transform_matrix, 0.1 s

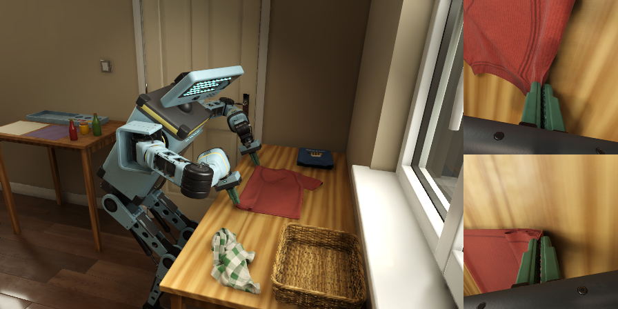R 424 -124 804, 44 0 -90, -90 -1 -44, 4. L 426 318 801, 43 -1 -90, -90 0 -44, 3. Base. Camera 710 -1340 1508, -23 90 -37, 97 26 3
right matrix: 0.009 -0.898 0.439 0.424 -1.000 -0.011 -0.002 -0.124 0.006 -0.439 -0.898 0.804; gripper: 0.004
left matrix: -0.007 -0.900 0.435 0.426 -1.000 0.005 -0.006 0.318 0.003 -0.435 -0.900 0.801; gripper: 0.003
base: 0.000 0.000 0.000

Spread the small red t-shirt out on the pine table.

right matrix: 0.009 -0.902 0.432 0.420 -1.000 -0.009 0.002 -0.123 0.002 -0.432 -0.902 0.797; gripper: 0.000
left matrix: -0.007 -0.905 0.425 0.422 -1.000 0.004 -0.007 0.318 0.004 -0.425 -0.905 0.794; gripper: 0.000
